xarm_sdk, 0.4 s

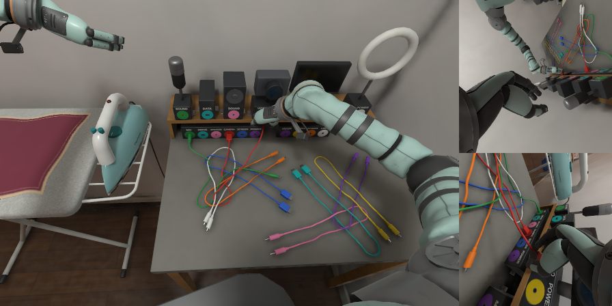R 551 -305 112, 39 -26 -88, 44 90 -7, 0, tips 15 31 90, 16 46 92, 5 37 57. L 637 46 380, 53 -66 -53, 78 63 0, 20, tips 13 -23 105, 18 -55 105, 4 -56 105. Base. Head -19 46. Camera 122 -27 606, 57 -22 -79, -32 -95 3
right.set_servo_cartesian([551.2, -304.7, 111.6, -175.2, 27.5, 156.1])
right.set_gripper_position(0)
right.move_thumb(14.5, 30.7, 90.5)
right.move_index(15.6, 45.6, 91.9)
right.move_middle(5.4, 37.1, 56.5)
left.set_servo_cartesian([637.0, 46.2, 380.3, 179.9, 57.7, 128.7])
left.set_gripper_position(212)
left.move_thumb(12.9, -23.0, 104.7)
left.move_index(17.7, -55.5, 105.3)
left.move_middle(3.6, -55.8, 105.4)
base.move(0.0, 0.0, 0.0)
head.move(-19.0, 46.5)

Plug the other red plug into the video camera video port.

right.set_servo_cartesian([552.8, -304.4, 111.9, -178.6, 19.7, 162.7])
right.move_thumb(14.8, 33.2, 88.9)
right.move_index(15.9, 43.4, 90.4)
right.move_middle(5.4, 37.2, 56.0)
left.set_servo_cartesian([636.9, 46.2, 380.4, 179.9, 57.8, 128.7])
left.set_gripper_position(215)
left.move_thumb(12.8, -22.7, 104.8)
left.move_index(17.7, -55.5, 105.5)
